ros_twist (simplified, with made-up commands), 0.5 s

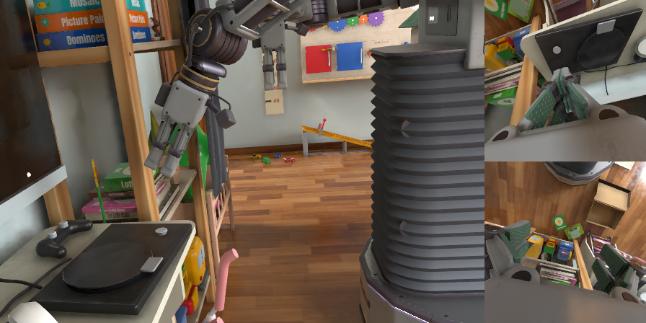R 504 60 232, 0 0 -100, 0 100 0, 112. L 703 408 159, 51 0 -86, 1 100 0, 0. Camera 485 1091 359, 11 -95 -29, -99 -9 -9

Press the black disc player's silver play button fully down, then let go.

right_twist: {linear: {x: 0.000, y: 0.000, z: 0.000}, angular: {x: 0.00, y: 0.00, z: 0.00}}
right_gripper: {position: 0.112}
left_twist: {linear: {x: 0.058, y: -0.013, z: -0.019}, angular: {x: 0.00, y: -0.09, z: 0.00}}
left_gripper: {position: 0.000}
